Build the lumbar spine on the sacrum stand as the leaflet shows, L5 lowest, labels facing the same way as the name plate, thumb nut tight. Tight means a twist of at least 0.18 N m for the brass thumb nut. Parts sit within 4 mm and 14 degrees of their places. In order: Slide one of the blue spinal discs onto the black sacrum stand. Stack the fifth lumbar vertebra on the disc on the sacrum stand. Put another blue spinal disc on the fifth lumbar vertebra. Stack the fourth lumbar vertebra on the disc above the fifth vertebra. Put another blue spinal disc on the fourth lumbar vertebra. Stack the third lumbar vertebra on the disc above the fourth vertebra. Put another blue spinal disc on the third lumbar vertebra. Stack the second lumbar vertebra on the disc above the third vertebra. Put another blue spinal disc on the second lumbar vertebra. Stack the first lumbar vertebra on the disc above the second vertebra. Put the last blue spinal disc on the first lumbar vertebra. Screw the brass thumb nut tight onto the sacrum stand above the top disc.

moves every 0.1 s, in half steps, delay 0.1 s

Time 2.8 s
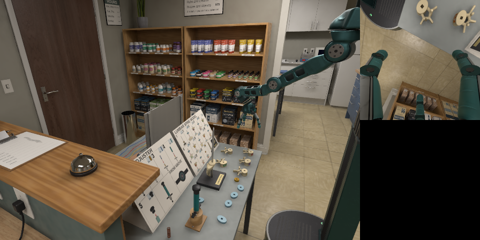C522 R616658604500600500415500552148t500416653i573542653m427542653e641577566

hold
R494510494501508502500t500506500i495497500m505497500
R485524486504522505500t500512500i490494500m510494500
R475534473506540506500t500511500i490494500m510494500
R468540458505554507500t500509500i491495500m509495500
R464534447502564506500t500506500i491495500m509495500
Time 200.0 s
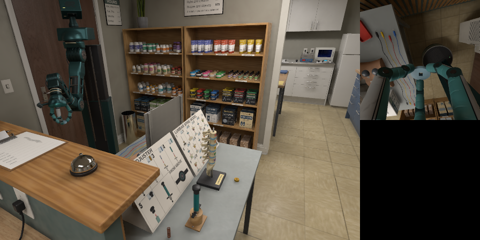C522 R318617544500600500469500595032t500477652i521512652m477513651e316611602

Rt500505498i489497496m512496495 B426505427
Ri489497496m512496495 B425506426
Ri489497496m512496495 B424506424
Ri489497496m512496495 B423506425
R502500499i489497496m512496496 B422506424
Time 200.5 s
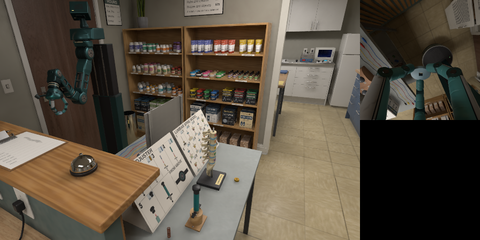C522 R293617588500600500496500600032t500477652i521512652m477513651e307611644

Ri489497496m512496496 B422506422
Ri489497496m512496496 B421506421
Ri489497496m512496495 B420507421
Ri489497496m513496495 B420507421
Ri489497496m513496495 B420506422
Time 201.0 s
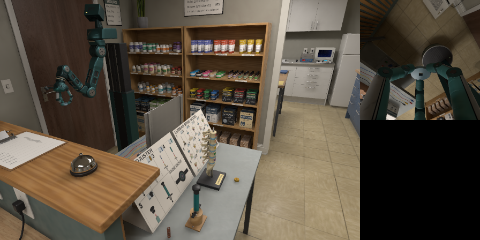C522 R281617640500600500525500597032t500477652i521512652m477513651e311611689

Ri489497496m512496496 B420506423
Ri489497496m512496496 B420507421
Ri489497496m512496496 B421507422
Ri489497496m513496495 B422506424
Ri489497496m513496495 B423506426
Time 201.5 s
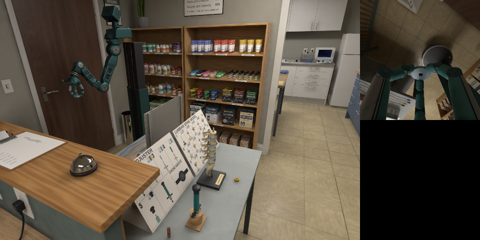C522 R283617687500600500549500587032t500477652i521512652m477513651e323611724

Ri489497496m513496495 B423506425
Ri489497496m513496495 B424506427
Ri489497496m513496496 B425506428
Ri489497496m513496496 B427505430
Ri489497496m513496496 B429505433
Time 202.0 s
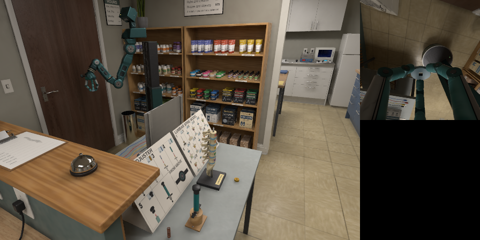C522 R301617740500600500574500568032t500477652i521512652m477513652e353611766

Ri489497496m513496495 B430505434
Ri489497496m513496495 B432504435
Ri489497496m513496495 B434504438
Ri489497496m513496495 B435504439
Ri489497496m513496495 B438503441
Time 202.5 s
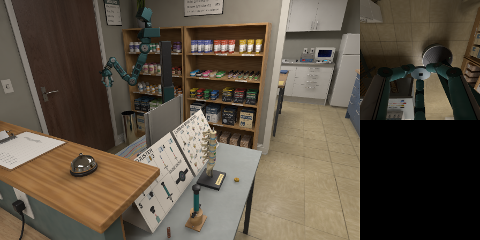C522 R324617774500600500587500550032t500477652i521512652m477513652e377611786

Ri489497496m513496495 B440503445
Ri489497496m513496495 B443503446
Ri489497496m513496495 B446503448
Ri489497496m513496495 B449502451
Rt500505499i489497496m513496495 B451502454
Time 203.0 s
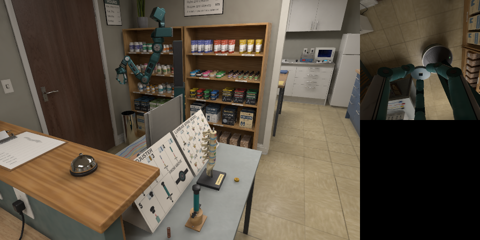C522 R355617802500600500596500529032t500477652i521512652m477513652e413611803

Ri489497496m513496495 B454502456
R499500498i489498496m513496495 B457502459
Rt500505498i489498496m513496495 B460501463
Ri489498496m513496495 B463501467
Ri489498496m513496495 B466501469
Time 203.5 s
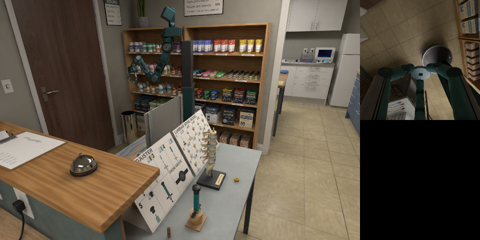C522 R377617815500600500599500515033t500477652i521512652m477513652e432611808

R497500499i489498496m513496495 B470501471
R497500499500498500500i489498496m513496495 B473500475
Ri489498496m513496495 B477500479
Ri489498496m513496495 B480500481
Ri489498496m513496495 B484500483
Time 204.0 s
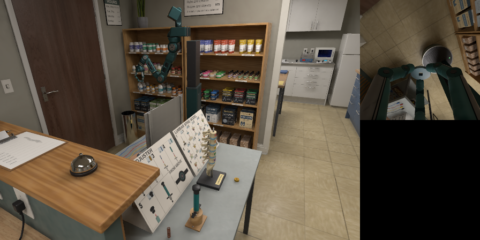C522 R394617823500600500600500506032t500477652i521512652m477513652e449611810

R497502499i489498496m513496495 B487500487
Ri489498496m513496495 B491500490
Ri489498496m513496495 B495500492
Ri489498496m513496495 B498500495
Ri489498496m513496495 B498500497
